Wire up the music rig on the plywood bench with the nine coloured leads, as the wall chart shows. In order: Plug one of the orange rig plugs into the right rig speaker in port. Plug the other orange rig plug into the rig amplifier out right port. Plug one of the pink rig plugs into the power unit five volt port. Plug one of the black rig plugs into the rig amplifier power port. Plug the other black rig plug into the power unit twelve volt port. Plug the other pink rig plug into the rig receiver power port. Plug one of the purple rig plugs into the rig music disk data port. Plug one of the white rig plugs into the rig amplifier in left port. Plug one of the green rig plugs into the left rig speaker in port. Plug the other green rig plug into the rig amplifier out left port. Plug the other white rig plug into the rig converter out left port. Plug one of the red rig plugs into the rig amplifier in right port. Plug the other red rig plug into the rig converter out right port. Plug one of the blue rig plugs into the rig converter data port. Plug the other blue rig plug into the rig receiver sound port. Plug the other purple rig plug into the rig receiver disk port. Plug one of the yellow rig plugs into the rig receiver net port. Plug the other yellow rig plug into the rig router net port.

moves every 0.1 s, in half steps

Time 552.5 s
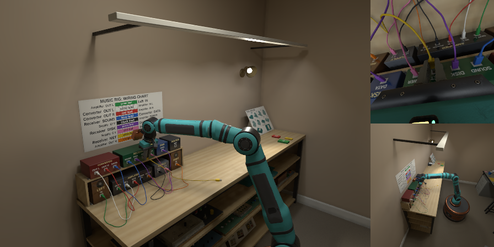C514 R436642593480596520431500428014

hold
R501498502
R499498503
R494498507
R490496511
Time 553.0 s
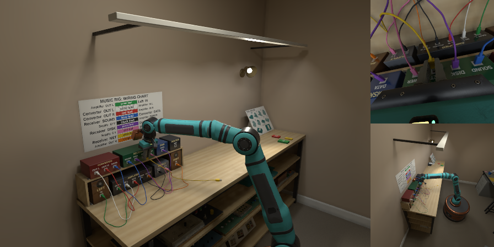C514 R435642594480596520431500428014

R487496514
R487496514
R487498516
R486498517
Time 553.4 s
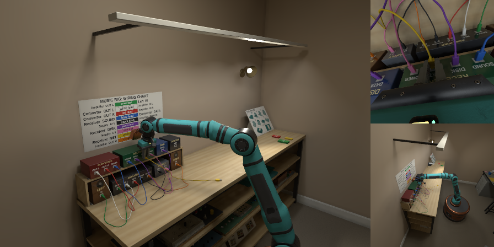C514 R433642596480596519431500428014

R487498514
R488498514
R496498506
R499498503
